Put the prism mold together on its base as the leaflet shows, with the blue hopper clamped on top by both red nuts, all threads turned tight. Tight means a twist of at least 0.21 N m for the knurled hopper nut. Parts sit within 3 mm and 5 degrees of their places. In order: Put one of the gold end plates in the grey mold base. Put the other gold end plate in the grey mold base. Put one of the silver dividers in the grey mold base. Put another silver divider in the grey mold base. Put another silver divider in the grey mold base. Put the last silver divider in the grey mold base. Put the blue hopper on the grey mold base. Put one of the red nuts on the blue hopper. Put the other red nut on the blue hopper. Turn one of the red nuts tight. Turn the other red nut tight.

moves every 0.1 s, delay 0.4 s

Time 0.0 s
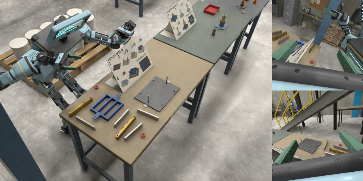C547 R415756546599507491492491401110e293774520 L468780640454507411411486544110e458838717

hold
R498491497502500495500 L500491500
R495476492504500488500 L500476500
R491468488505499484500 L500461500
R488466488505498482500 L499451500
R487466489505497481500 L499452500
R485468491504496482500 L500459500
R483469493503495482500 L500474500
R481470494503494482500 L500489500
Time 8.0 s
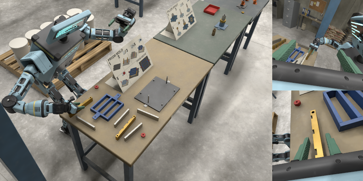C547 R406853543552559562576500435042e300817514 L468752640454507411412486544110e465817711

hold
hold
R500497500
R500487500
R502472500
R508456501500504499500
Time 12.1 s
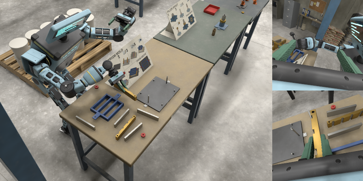C547 R487820551560559446433500426018e390809541 L468749640454507411411486544110e465814712

R498477502e497478504 L498480501e496479505
R499475501499500499500e497477504 L499479501e496476504
R499476501e496477504 L499480501e495477504
R498475501e496475505 L498479501e495476503
R498476501e495475505 L498478501e494475503
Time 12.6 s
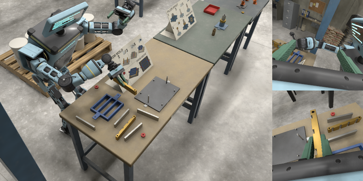C547 R487806551560558445433500426018e389797543 L467735641454507411411488545110e464799715

R498476501500500499500e495475506 L498479501e493475504
R499479501e494476507 L500482500e492476504
R499481501e494475509 L501484500e491476504
R499489501500500500500e493478511 L502490499501500501500e489479505
R499498501500500501500e496489509 L503498498e492488504
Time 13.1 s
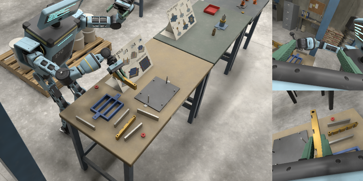C547 R486795551561557445433500426018e387784546 L467724641454507411411488545110e461786716

R499504500500500501500e499499504 L503504498
Re501504499 L502505499
L499497501500500500500
hold
R498494502 L497497502
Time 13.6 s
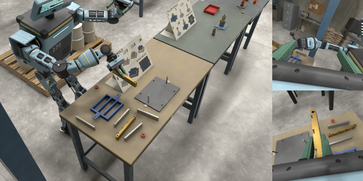C547 R487788551561558445433500426018e384773550 L468717641454507411411487545110e456774719

B504501502
B515505506
B529509512
B542514517
B550517520
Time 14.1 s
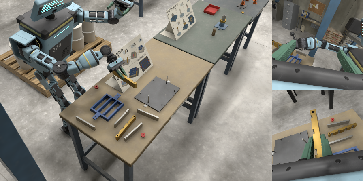C547 R487790551560559446433500426018e384774550 L469718640454507411412486544110e456775719

B552517521
B549516520
B540513516
B526509511
B511503505
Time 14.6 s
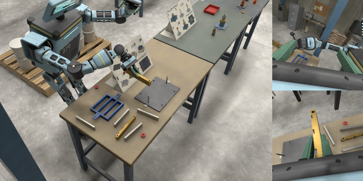C547 R509790555562559449437500423018e407774550 L487719644459507409409486540110e471775722

hold
hold
hold
hold
hold
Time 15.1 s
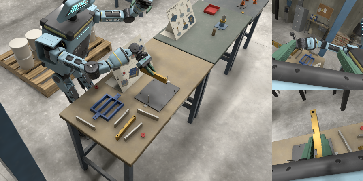C547 R535791562565559452441500419018e432774551 L508719649463507407408485535110e487775725

hold
hold
hold
hold
R500513501e499500498
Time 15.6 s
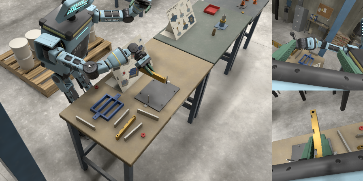C547 R534791561565559452441500420018e431774550 L507719648463507407408485535110e486775725

R500530500e498501496
R500543499e498502496
R501548499e499505499
R501551500499500500500e501508504
R501552501e502513507
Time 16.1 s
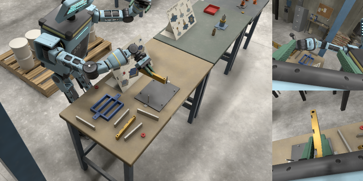C547 R534795562565559452441500419018e431774550 L506718648463507407408486535110e486775725

R501551501e503514510
R500551500e504516512
R500543500e504512513
R500535500499500500500e504511513
R500517501e503506508
